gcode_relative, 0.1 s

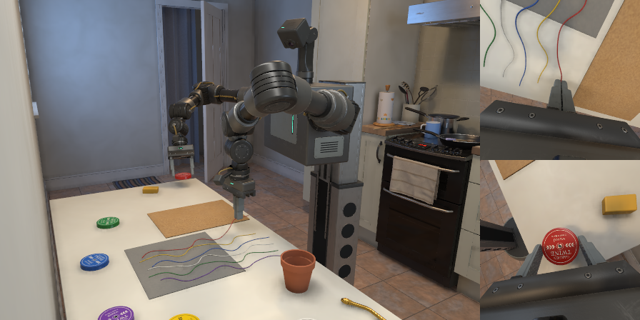R 464 -271 52, 5 51 -86, 99 -12 -2, 69. L 397 235 53, 0 0 -100, 25 -97 0, 0. Base. Camera 768 1237 503, -34 -91 -25, -94 35 0

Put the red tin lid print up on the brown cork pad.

T1 G91 G1 X0.0 Y11.1 Z5.3 A2.0 B2.1 C-2.6 S63.3
T2 G91 G1 X3.4 Y-2.4 Z7.9 A-0.7 B0.5 C2.7 S2.0
